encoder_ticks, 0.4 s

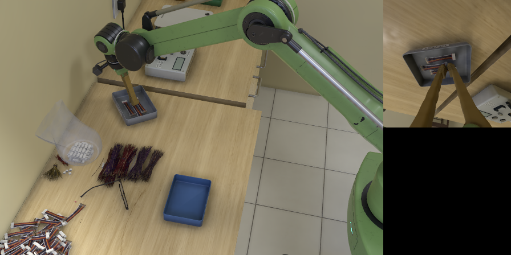R joints 19 61 121 -8 99 -60, 875 -319 27, -22 -9 -97, 64 -76 -8, 3. Torso joints 189. Camera 427 957 1189, 14 -71 -69, -97 -22 3
2259,2747,3424,1951,3179,1368,3,189

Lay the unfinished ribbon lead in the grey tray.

2259,2751,3427,1951,3180,1368,0,189
